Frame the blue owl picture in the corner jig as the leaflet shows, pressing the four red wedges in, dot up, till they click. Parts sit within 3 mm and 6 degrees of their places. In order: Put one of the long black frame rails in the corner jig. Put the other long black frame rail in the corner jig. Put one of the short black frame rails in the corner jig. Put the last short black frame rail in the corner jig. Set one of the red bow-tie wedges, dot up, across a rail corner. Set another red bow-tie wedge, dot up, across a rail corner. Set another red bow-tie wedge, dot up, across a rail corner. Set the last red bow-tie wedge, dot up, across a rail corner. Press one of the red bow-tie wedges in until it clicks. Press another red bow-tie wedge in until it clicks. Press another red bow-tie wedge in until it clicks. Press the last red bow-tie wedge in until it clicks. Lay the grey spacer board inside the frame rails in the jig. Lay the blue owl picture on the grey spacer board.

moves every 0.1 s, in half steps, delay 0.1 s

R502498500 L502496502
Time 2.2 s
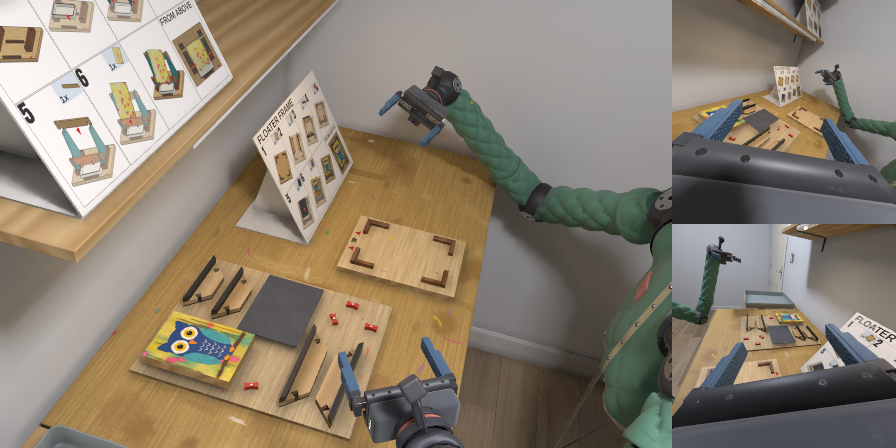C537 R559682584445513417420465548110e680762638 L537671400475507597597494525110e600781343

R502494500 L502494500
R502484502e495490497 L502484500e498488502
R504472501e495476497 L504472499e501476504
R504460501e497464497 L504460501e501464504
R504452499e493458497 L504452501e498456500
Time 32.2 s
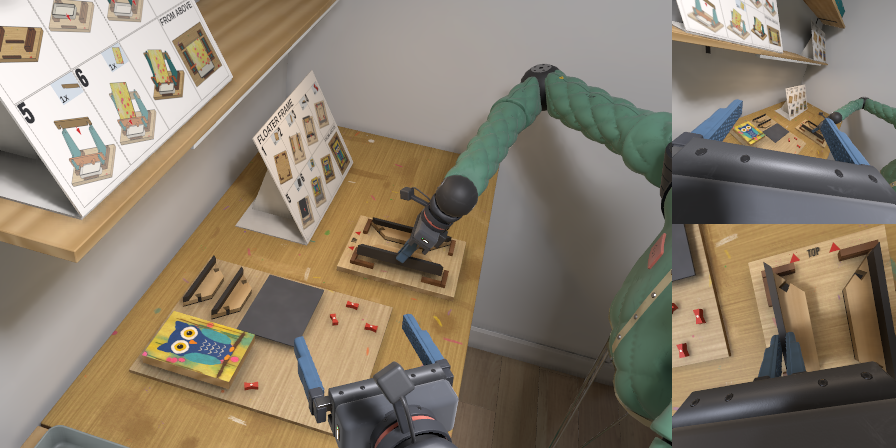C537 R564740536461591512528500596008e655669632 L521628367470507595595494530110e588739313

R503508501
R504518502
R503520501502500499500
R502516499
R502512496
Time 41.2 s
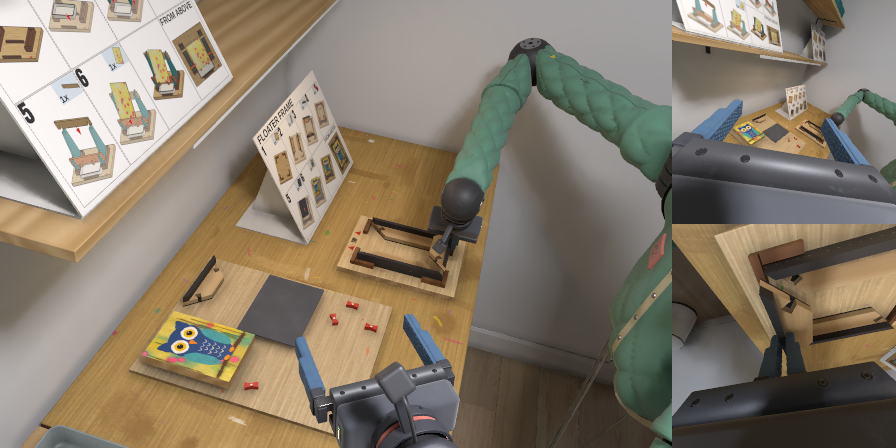C537 R594737545512590542404500528008e642652629 L521628367470507595595494531110e587739313

R503498501
hold
R503498501
R502508503
R500518504
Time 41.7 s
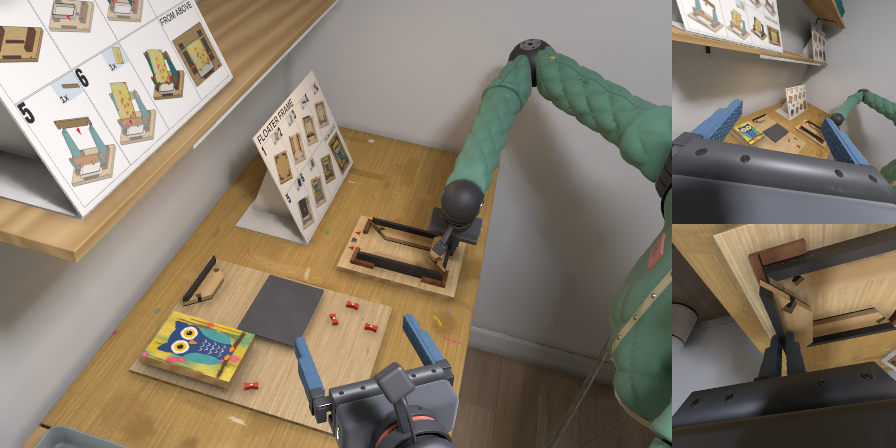C537 R594738545512590542404500529008e643653629 L521628367470507595595494530110e587739313

R500524504e486504492
R499522503e487506494
R498516501
R501514502
R501510502
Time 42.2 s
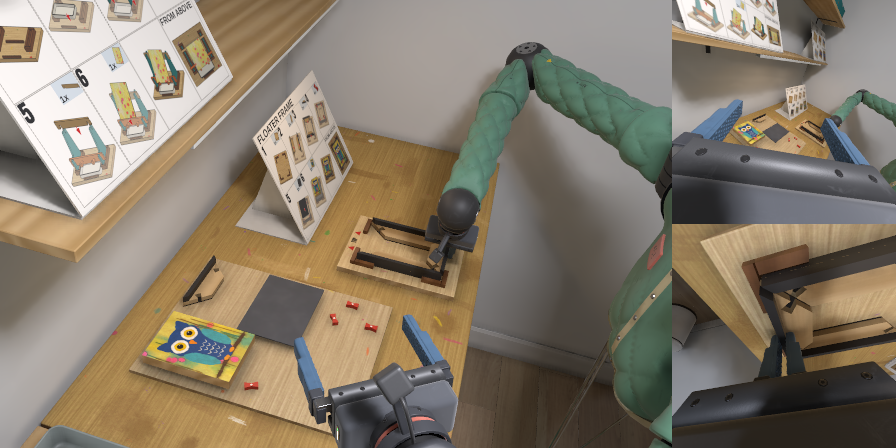C537 R593744546512590542404500529008e642655629 L521628367470507595595494530110e587739313

R503514501500502500516
hold
R503502501
hold
hold
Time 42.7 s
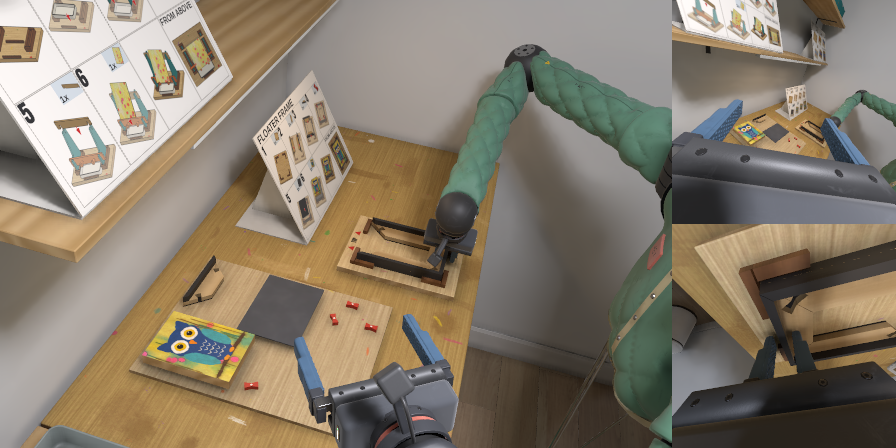C537 R593746546513590542404500529024e641656628 L521628367470507595595494530110e587739313

hold
R501476502
R498452501500500500511
R476440495497500502500
R450444489490500503518
R422458485488500502500e463476484
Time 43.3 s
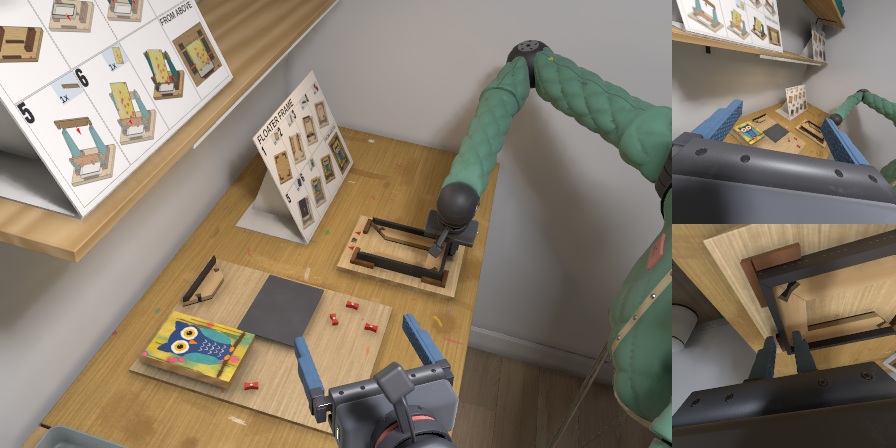C537 R591738545512590541404500529034e642653629 L521628367470507595595494530110e587739313

R404472481486500503500e453484478
R395484477482500505500e451494479
R395492477479498507500e459504480
R393494478477498508500e461506481
R395496477477500508500e457512476
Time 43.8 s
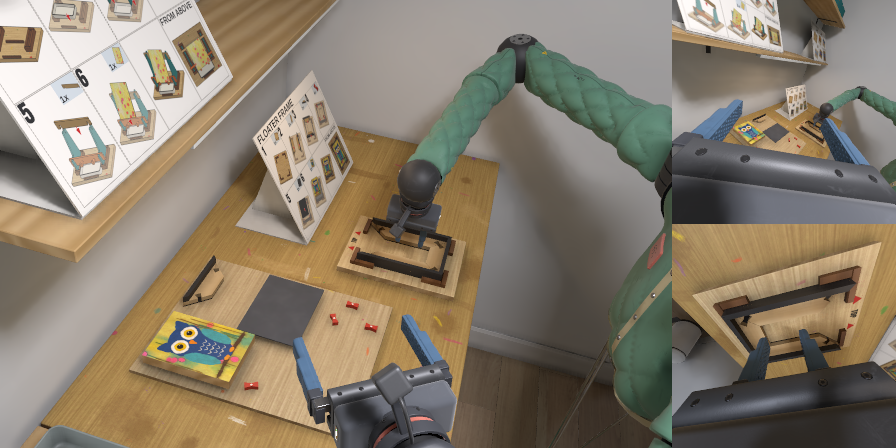C537 R566732540509596528404500529042e632649625 L520628367470507595595494530110e587739313

R395496477479500507500e453514474
R395498477480500509500e452516472
R392498477480500509500e451520471
R393498478479500507500e449522467
R395498477479500507500e448520465
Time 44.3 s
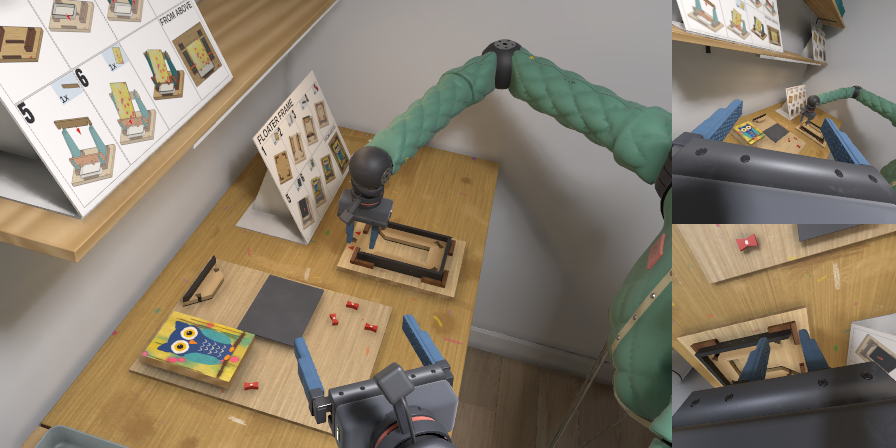C537 R537731534503600509404500529042e621652619 L521628367470507595595494530110e587739313

R395498477480498509500
R392498477480498509500
R393498478479500507500
R392500477479500507500
R393500478479500507500
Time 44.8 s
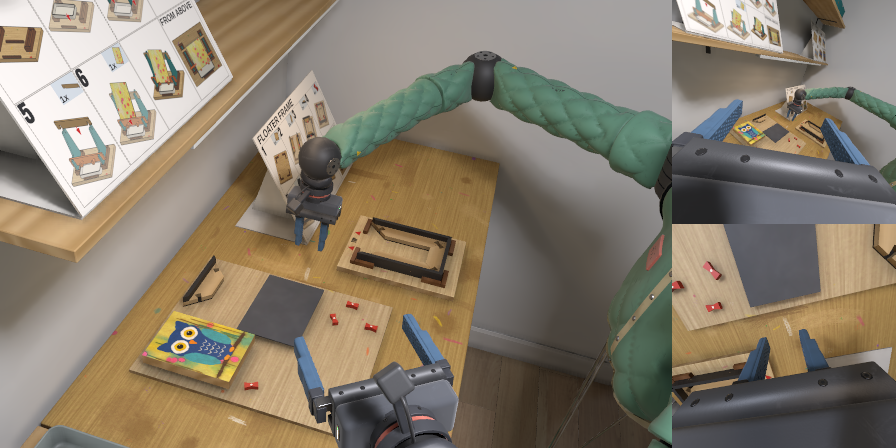C537 R508731527498600491404500528042e609657610 L521628367470507595595494531110e587739313

R396502479479500507500
R395502477480500509500e439534438
R398504478480500509500e443536436
R405504478479500507500e443538433
R416508481482500505500e445536432
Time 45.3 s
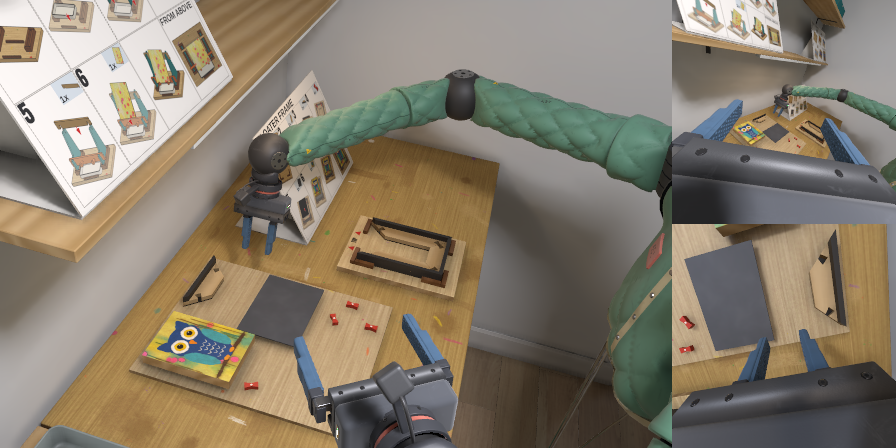C537 R479731521492596472404500528042e595664597 L521628367470507595595494531110e588739313

R425508485488500507500
R430510487490500506500
R436514488489502504500
R445512488490502503500
R458510492493500504500
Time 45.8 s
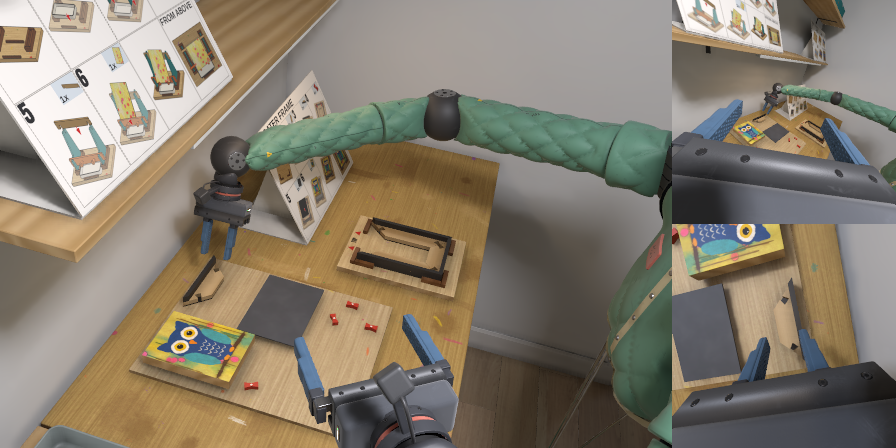C537 R459735517489591460404500528042e584671582 L521628367470507595595494530110e587739313

R479504496
R496500500
hold
hold
R502516496498502501486
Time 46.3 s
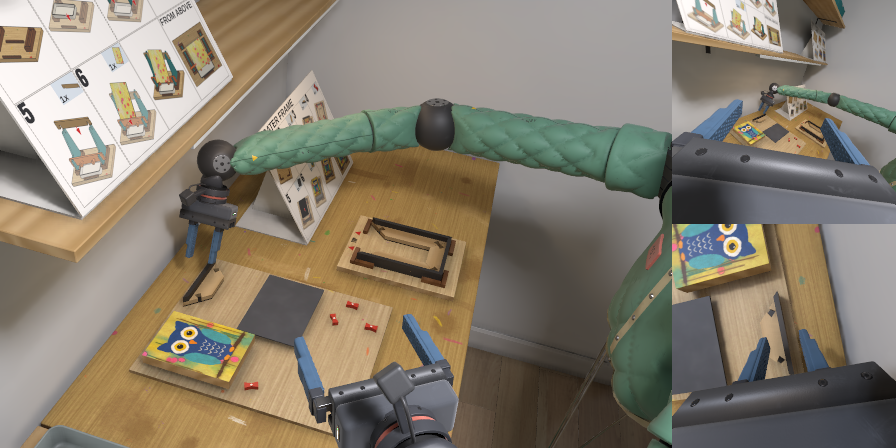C537 R452736516487590457404500528042e581673577 L521628367470507595595494530110e587739313

R502536492
R504542491
R504532495
R505528497
R503524498
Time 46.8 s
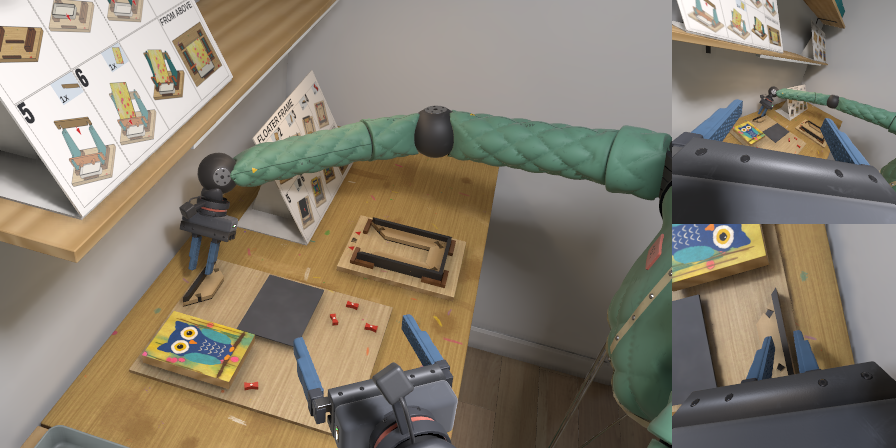C537 R452744514487589457404500529028e581677575 L521628367470507595595494530110e587739313

R502512499
hold
hold
R503496501500500500472
hold
hold
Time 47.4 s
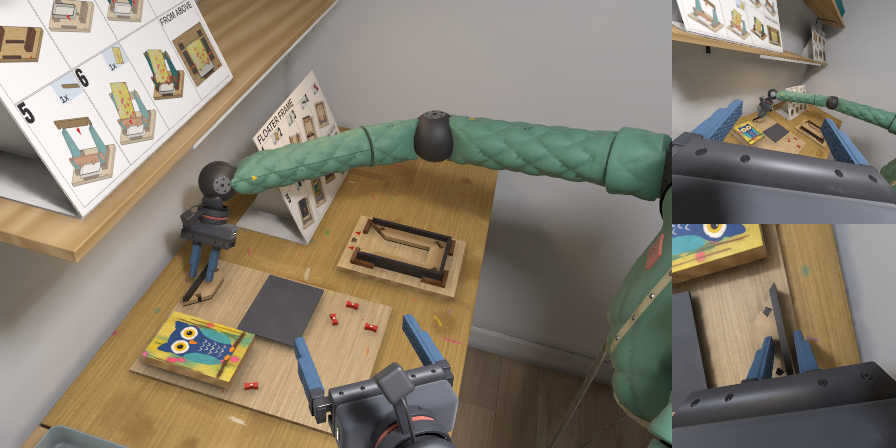C537 R453748514487589457404500529028e581679574 L521628367470507595595494530110e587739313

hold
hold
hold
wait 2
R504474502
R506450503
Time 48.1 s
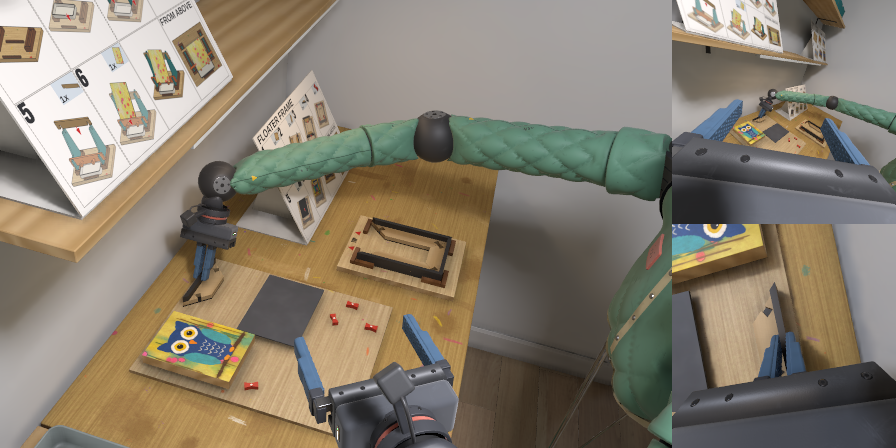C537 R453748514487589457404500529008e581679574 L521628367470507595595494530110e587739313

R522430510
R544430521
R569442536
R587464543
R597482548
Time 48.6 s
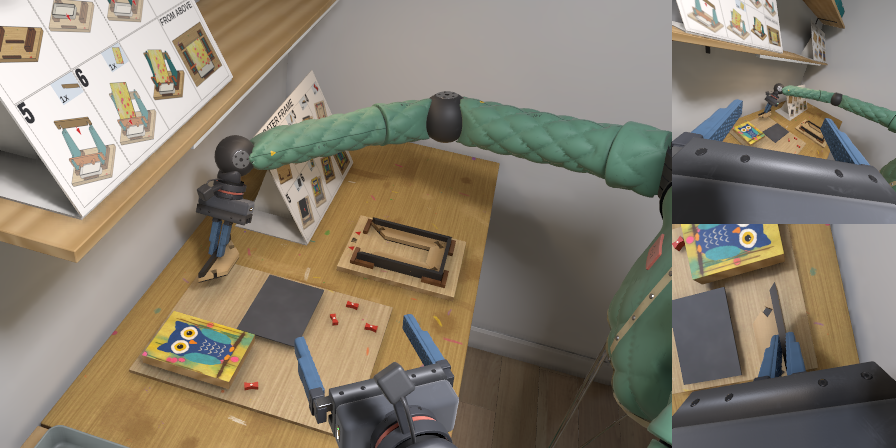C537 R463733519486589457404499529008e587673586 L521628367470507595595494530110e587739313

R600490549
R601494551e571500568
R600494549e571496563
R599496549e573498560
R601498548e578504557
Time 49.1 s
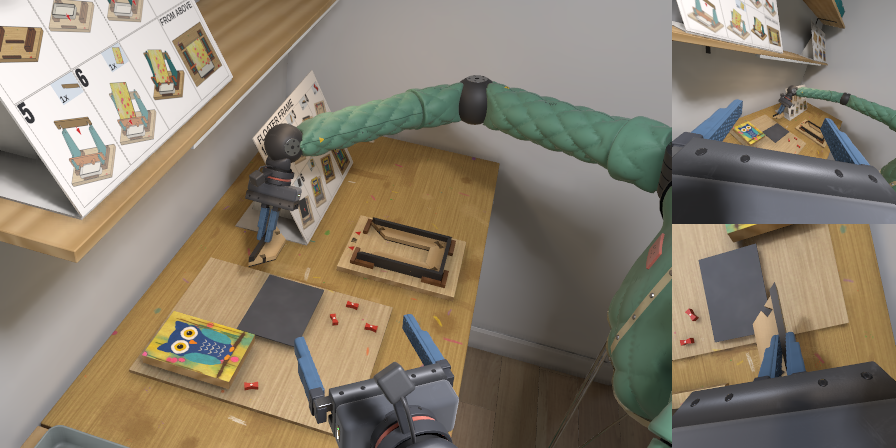C537 R488731531486589457404499529008e608670607 L521628367470507595595494530110e588739313

R600498551e578502552
R600498551e582498550
R599500547e581498546
R600502549e585498544
R597502548e585498539
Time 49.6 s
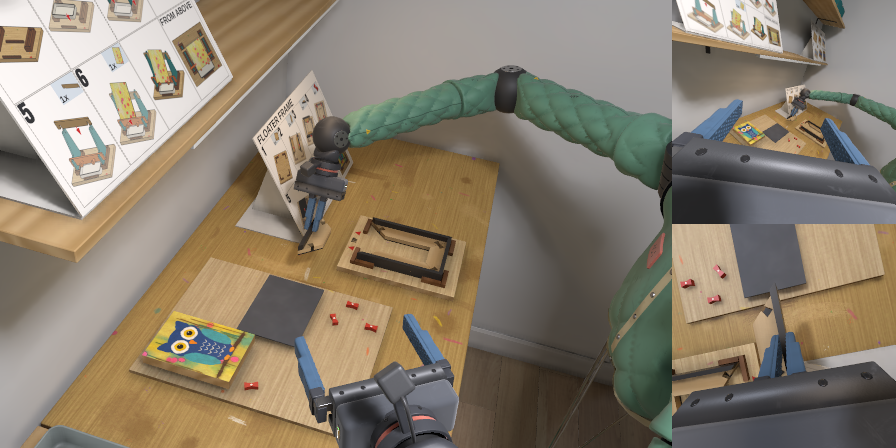C537 R514731544486589457404499529008e632669623 L521628367470507595595494530110e588739313

R597502548e584496535
R593504546
R588504544
R580508539
R570514534
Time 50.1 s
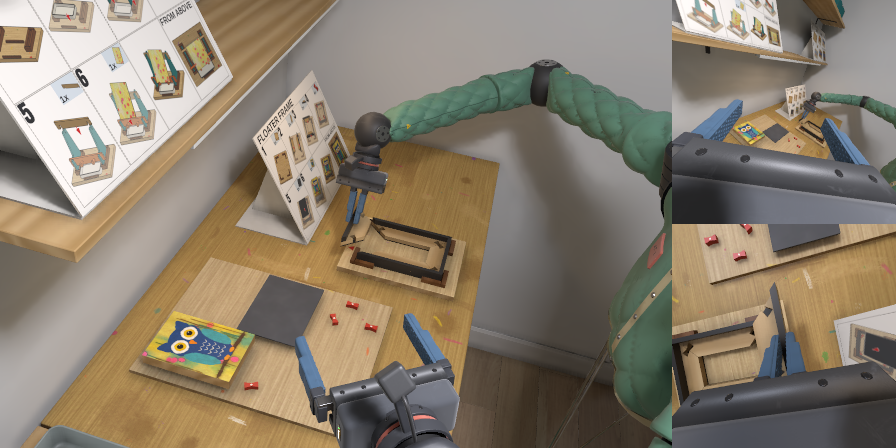C537 R537732556486589457404499529008e656667633 L521628367470507595595494530110e588739313

R547524522
R525528511
R509520504500500500500
R504506502
hold
